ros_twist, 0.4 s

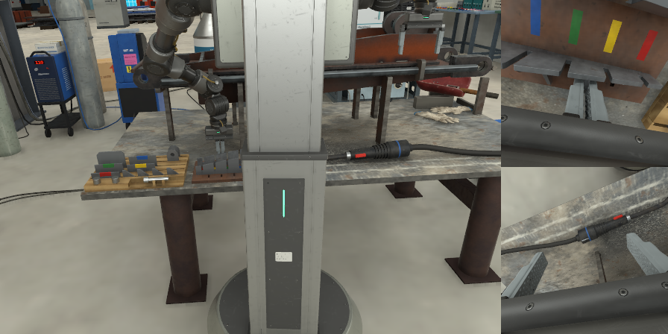R 356 -461 463, 0 0 -100, 0 100 0, 110. L 418 259 53, 0 -1 -100, -13 99 -1, 5. Base. Camera -1046 3 678, 90 8 -42, 8 -100 -4

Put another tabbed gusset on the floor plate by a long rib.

right_twist: {linear: {x: 0.000, y: 0.000, z: 0.000}, angular: {x: 0.00, y: 0.00, z: 0.00}}
right_gripper: {position: 0.110}
left_twist: {linear: {x: -0.002, y: -0.003, z: -0.013}, angular: {x: 0.02, y: 0.03, z: 0.02}}
left_gripper: {position: 0.000}
cmd_vel: {linear: {x: 0.000, y: 0.000}, angular: {z: 0.000}}
